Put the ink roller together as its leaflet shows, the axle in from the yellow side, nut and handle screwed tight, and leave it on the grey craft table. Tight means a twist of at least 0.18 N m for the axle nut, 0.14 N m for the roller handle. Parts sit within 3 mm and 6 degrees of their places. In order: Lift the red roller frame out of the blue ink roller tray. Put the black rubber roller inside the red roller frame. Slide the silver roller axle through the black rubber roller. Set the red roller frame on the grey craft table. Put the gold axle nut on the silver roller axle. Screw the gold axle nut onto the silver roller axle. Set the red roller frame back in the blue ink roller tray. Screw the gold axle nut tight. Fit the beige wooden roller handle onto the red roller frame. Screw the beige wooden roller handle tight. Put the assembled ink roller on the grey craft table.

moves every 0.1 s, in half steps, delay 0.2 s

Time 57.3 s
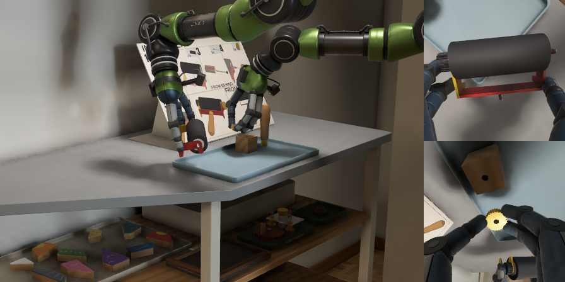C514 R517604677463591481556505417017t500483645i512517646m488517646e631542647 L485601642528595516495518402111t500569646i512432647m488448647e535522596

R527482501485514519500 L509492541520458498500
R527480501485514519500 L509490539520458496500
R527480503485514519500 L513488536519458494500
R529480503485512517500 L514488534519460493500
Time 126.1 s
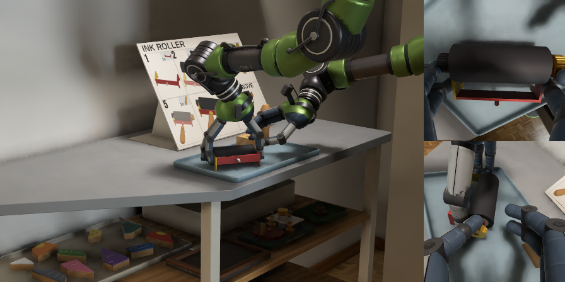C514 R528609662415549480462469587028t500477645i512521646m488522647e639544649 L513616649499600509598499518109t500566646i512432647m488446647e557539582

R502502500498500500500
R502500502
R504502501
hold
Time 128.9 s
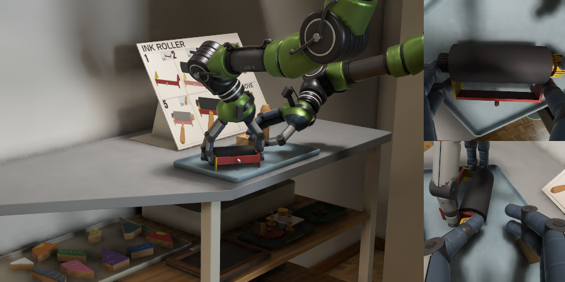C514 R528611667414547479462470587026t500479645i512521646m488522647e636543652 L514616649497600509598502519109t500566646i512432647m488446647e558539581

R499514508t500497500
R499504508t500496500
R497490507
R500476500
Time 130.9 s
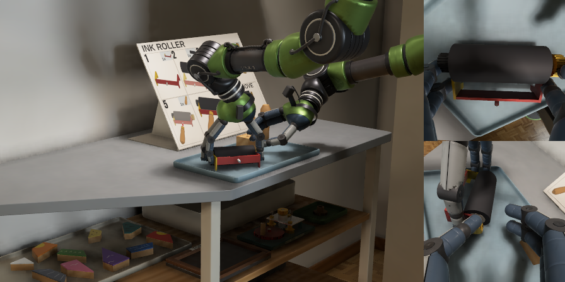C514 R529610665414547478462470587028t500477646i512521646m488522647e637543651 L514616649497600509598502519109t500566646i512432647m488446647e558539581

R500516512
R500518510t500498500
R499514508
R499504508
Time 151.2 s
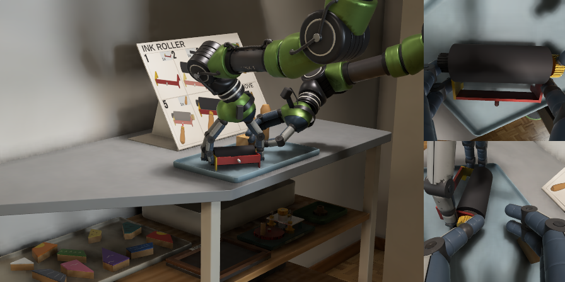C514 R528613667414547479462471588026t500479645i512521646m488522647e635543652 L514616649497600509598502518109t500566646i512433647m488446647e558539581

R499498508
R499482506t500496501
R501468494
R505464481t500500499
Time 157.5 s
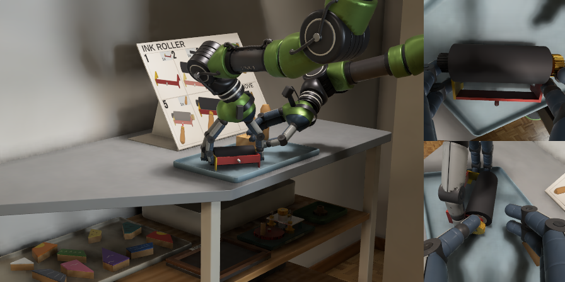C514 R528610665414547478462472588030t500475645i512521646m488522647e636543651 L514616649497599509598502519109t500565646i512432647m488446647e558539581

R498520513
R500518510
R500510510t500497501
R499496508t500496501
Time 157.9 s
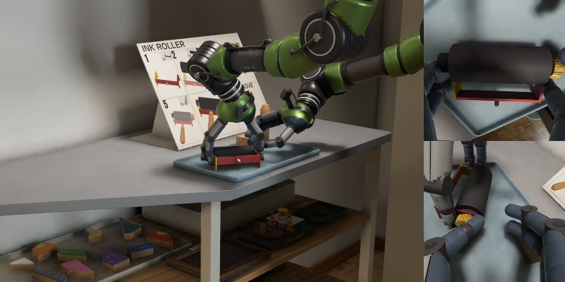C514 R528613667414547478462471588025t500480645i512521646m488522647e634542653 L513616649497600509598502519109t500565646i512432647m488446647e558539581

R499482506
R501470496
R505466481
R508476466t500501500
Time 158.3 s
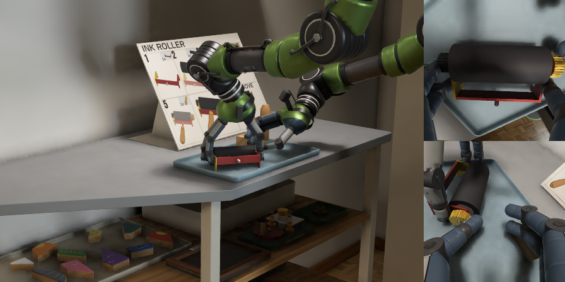C514 R528612669415547479462471588028t500476646i512521646m488522646e634542653 L513616649497600509598502518109t500565646i512432647m488446647e558539581

R511490461
R509506470
R505512483
R503514493
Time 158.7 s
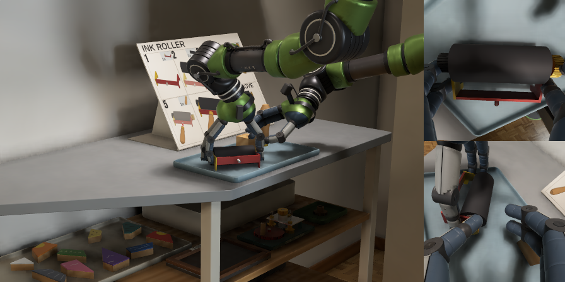C514 R529609663415548479462471588028t500477646i512521646m488522647e638544649 L513616649497599509598502518109t500565646i512432647m488446647e558539581

R502510502
R501506506t500499500
R500504510
R499502514
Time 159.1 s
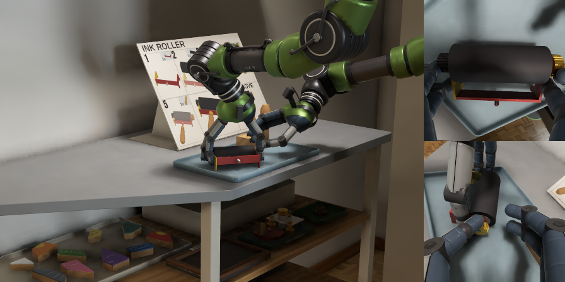C514 R529610662414547478462471588027t500478646i512521646m488522647e638544650 L514616649497599509598502519109t500565646i512432647m488446647e558539581

R497504517
R497508519
R499514516
R499518514
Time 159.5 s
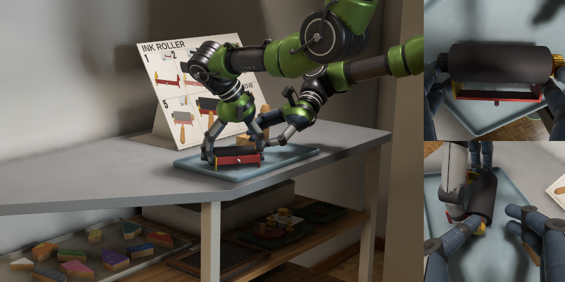C514 R528610665414547478462471588028t500477645i512521646m488522647e636543651 L514616649497600509598502519109t500565646i512432647m488446647e558539581

R500520512
R500518510
R500510510
R499496508t500496501
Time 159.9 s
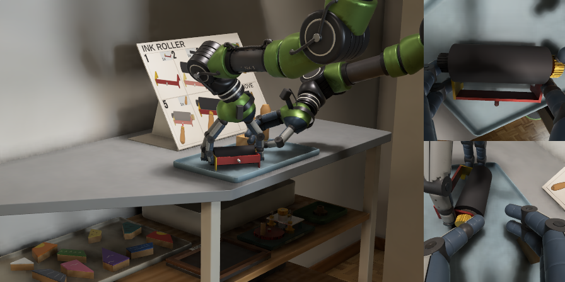C514 R528613667414547478462471588025t500479645i512521646m488522647e634542653 L514616649497600509598502518109t500565646i512432647m488446647e558539581

R499482506t500496501
R501470496
R507466481t500500499
R510476466t500501499
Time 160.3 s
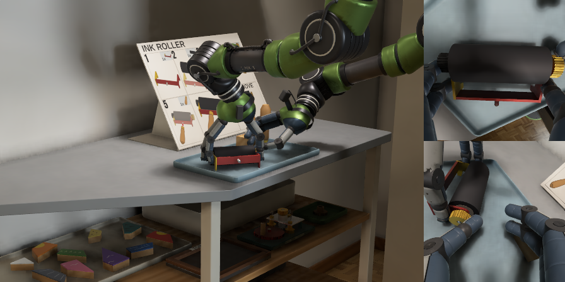C514 R527611669415547479462471588029t500475646i512522646m488522646e634542653 L513616649497600509598502518109t500565646i512432647m488446647e558539581

R511492461t500501500
R507506470
R505514483
R503514495
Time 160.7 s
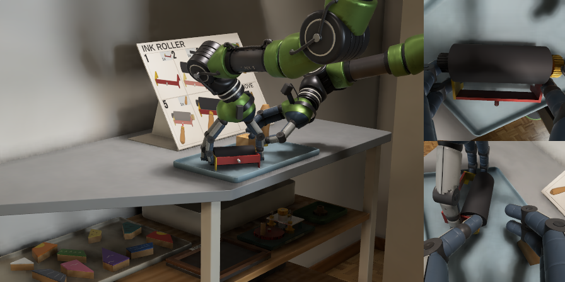C514 R529609663415548479462471588029t500476645i512521646m488522647e638544649 L514616649497599509598502518109t500565646i512432647m488446647e558539581

R502510502
R501506506
R500504510
R499502514
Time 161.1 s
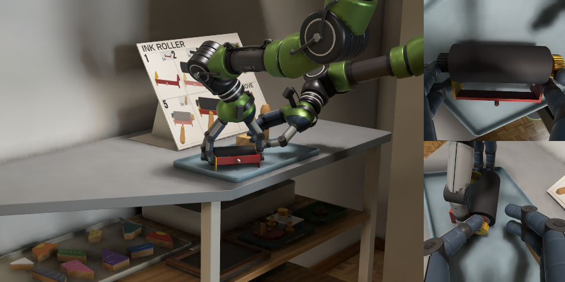C514 R529610662414547478462471588028t500477645i512521646m488522647e638544650 L514616649497599509598502519109t500565646i512432647m488446647e558539581

R497504519
R497508519
R497514517t500503499
R499518514
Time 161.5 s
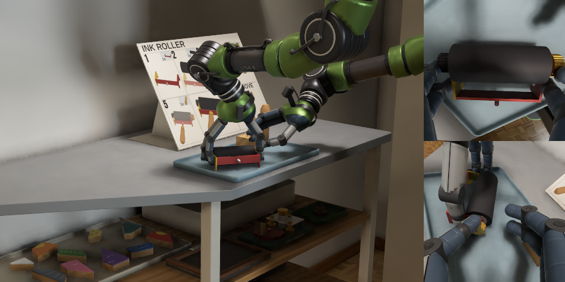C514 R528610664414547478462472588030t500475646i512521646m488522647e636543651 L514616649497599509598502519109t500565646i512432647m488446647e558539581

R500520512
R500518510t500498501
R500510510
R497496509t500496501
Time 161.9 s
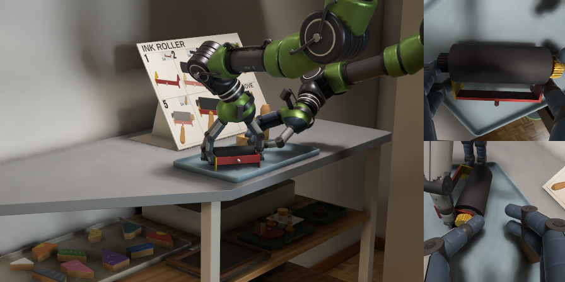C514 R528613667414547478462471588025t500479644i512521646m488522647e634542653 L513616649497600509598502518109t500565646i512432647m488446647e558539581

R499480506
R501468496
R507466481t500500501
R508476466t500501500
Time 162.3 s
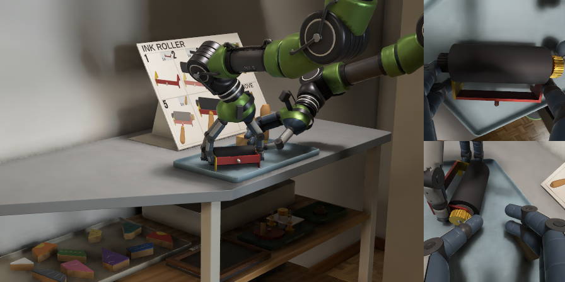C514 R528612669415547479462471588028t500476645i512522646m488522646e634542653 L513616649497600509598502518109t500565646i512432647m488446647e558539581

R511490461t500501500
R507498472
hold
hold
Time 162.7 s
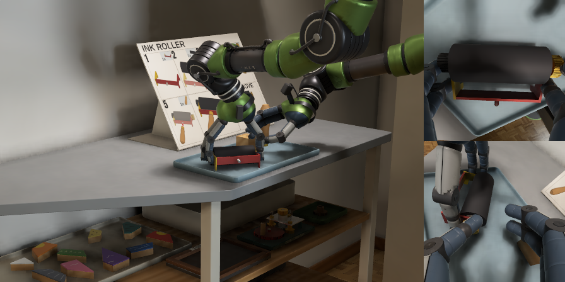C514 R529609663415548479462471588028t500477646i512521646m488522647e639544649 L513616649497599509598502518109t500565646i512432647m488446647e558539581

hold
R504506497
R503512495
R503514495
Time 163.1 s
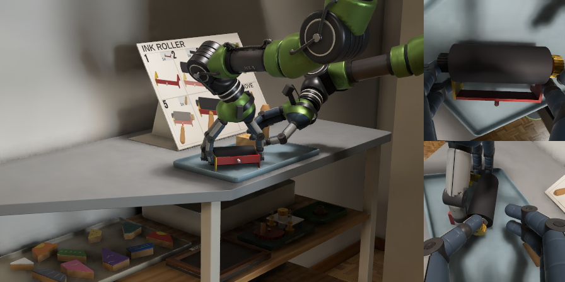C514 R529609662415547479462471588028t500477646i512521646m488522647e639544649 L513616649497600509598502518109t500565646i512432647m488446647e558539581

R502510500
R501506506
R500504510
R499502514t500499500
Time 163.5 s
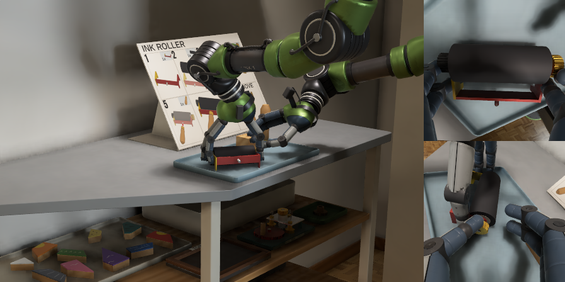C514 R529610662414547478462471588027t500478645i512521646m488522647e638544650 L514616649497599509598502519109t500565646i512432647m488446647e558539581

R497504517
R497508517t500501500
R499512516
hold
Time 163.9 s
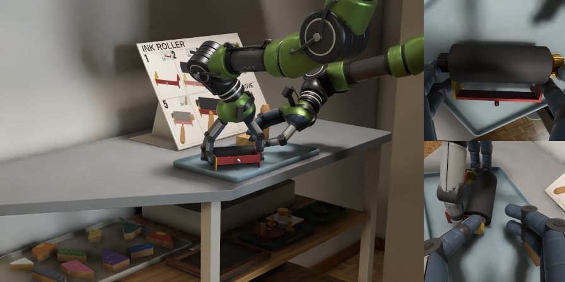C514 R528610665414547478462472588028t500476645i512521646m488522647e636543651 L514616649497600509598502519109t500565646i512432647m488446647e558539581

Rt500499501
hold
Rt500497501
hold
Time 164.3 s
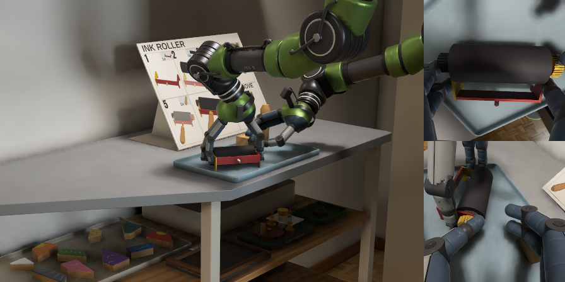C514 R528611666414547478462471588026t500479645i512521646m488522647e635543652 L513616649497600509598502518109t500565646i512432647m488446647e558539581

Rt500496501 L502500500t500482503i500516503m500517500
R504498501t500495501 Lt500494501i500505501m500506500
R507494503 Lt500501500i500499500m500499500
R513492504t500495501 Lt500502500i500498500m500498500
R517490503t500496501 Lt500503501i500497501m500497501
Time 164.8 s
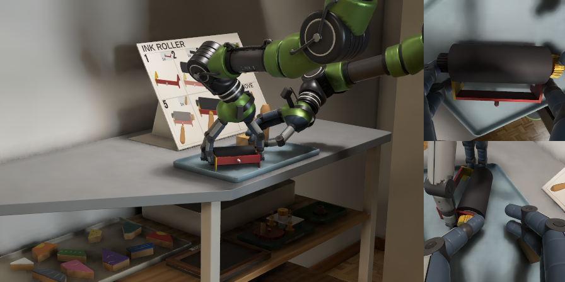C514 R529611667415547478462471588028t500477646i512521646m488522647e636543652 L514616649497599509598501518113t500567646i512430647m488444647e558539581

R523490502t500499500 Lt500503501m500496501
R526492499500500502500t500502499 Lt500506500i500498500m500484500
R525498493499502504500 Lm500486500
R523502490497502507500 Li500499499m500489499
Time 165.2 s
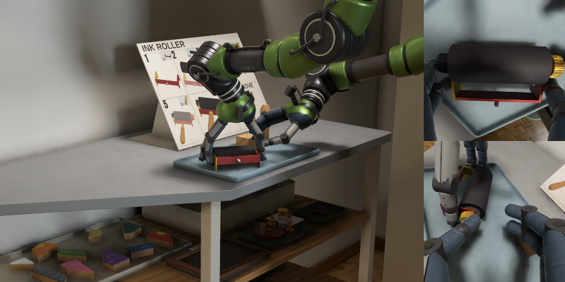C514 R533609667414547479462471588029t500475646i512521646m488522647e639544650 L514617649497599510598501518126t500573646i512427647m488433648e558539581

R516508487497502509500t500501500
R512508488497502509500 L500496500
R508512486497502509500 L500482500i500499500
R508512486496504509500 L500468500
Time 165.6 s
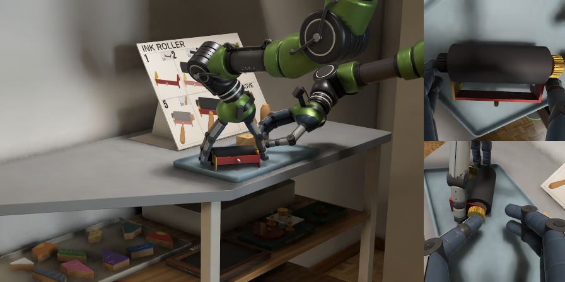C514 R535611665412543479465471589028t500477645i512522646m488522647e642545648 L514616649497599510598501518126t500575646i512427647m488427647e558539581

R507512484496504509500 L500458500498500498500
R507510484496504509500 L499456504497498492500
R505510485497502509500 L496464509496498487500
R506512487496502509500 L490476514494496481500
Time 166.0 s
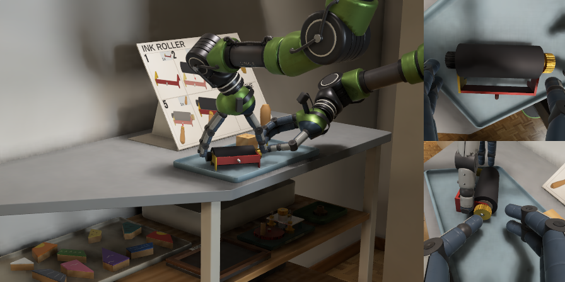C514 R536613663410538480468471590028t500477645i512521646m488522647e644545647 L513610649498600509598500519126t500575646i512426647m488427647e558539581

R506512487496502509500 L487486517494496479500
R506512487496502509500 L487490519494494479500
R506510487497502509500 L491492516494496481500
R504508489497502507500 L494492511495496485500
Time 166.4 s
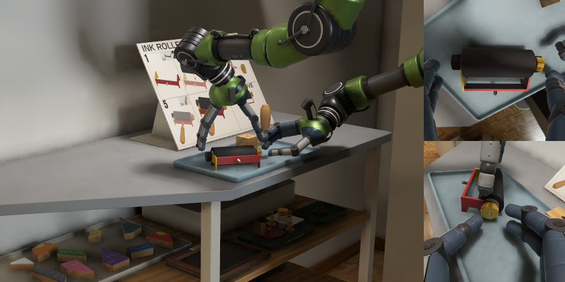C514 R537615660407532480471472591028t500477645i512521646m488522647e644545647 L511607652512599505597488522126t500575646i512426647m488427647e550535587

R505504493
L500496502
hold
hold
